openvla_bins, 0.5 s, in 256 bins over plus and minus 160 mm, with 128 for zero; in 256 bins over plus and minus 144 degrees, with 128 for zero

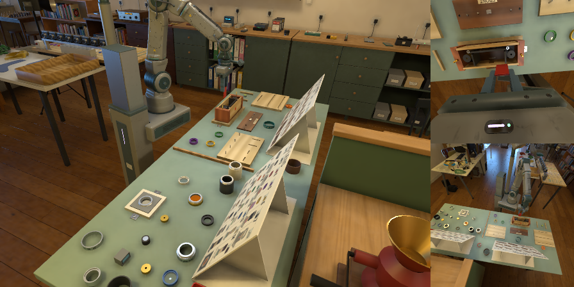R 45 -287 1380, -1 84 54, -42 48 -77, 29. Base. Camera 680, 2 -84 -54

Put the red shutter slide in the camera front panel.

121 143 174 128 128 128 1 128 128 128
